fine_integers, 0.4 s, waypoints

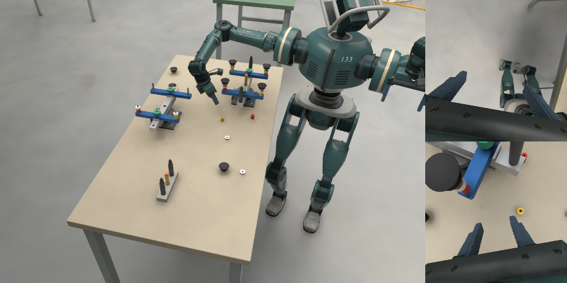R 290 -464 98, -32 23 -92, 60 80 -1, 52. L 289 300 344, 0 0 -100, 0 -100 0, 110. Base. Camera 1501 198 1065, -65 -36 -67, -49 87 1
29039,-46404,9774,-8690,-26072,-1668,5215,28898,29994,34368,-31415,-6,-4,11000,0,0,0

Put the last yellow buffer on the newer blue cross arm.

31598,-40245,5700,-8335,-25097,-2155,5215,28914,29993,34364,-31419,-7,-8,11000,0,1,0
